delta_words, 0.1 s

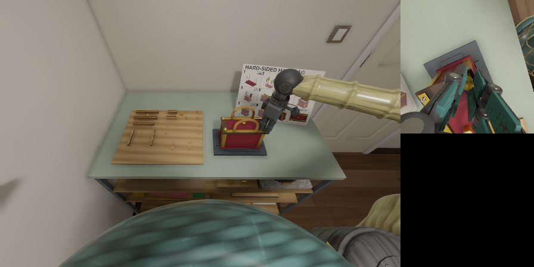R 294 551 484, -1 100 0, -66 0 -75, 13. Base. Head -10 51. Camera 722, 0 78 63, 100 0 0

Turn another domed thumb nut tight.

R near 1 tipnear 1 cw 25 close 13 B500500500
